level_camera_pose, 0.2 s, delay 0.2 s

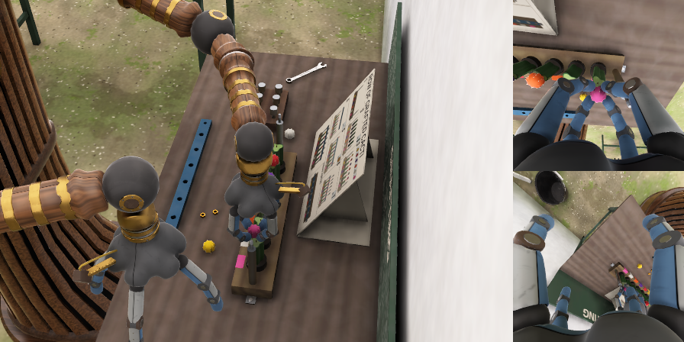R -195 949 644, 0 100 0, 17 0 99, 195, tips 0 -110 179, 109 0 179, 0 109 179, -109 0 179. L -24 1159 964, -1 100 1, 65 2 -76, 25, tips 0 21 179, 22 0 179, 0 -24 179, -23 0 178. Base. Camera 1328, -1 71 71, 100 2 0
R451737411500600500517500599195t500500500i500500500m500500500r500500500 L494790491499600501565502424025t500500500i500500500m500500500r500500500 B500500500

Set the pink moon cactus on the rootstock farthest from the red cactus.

L494790492500600500565501424011t500494497i491500496m500509496r507500496
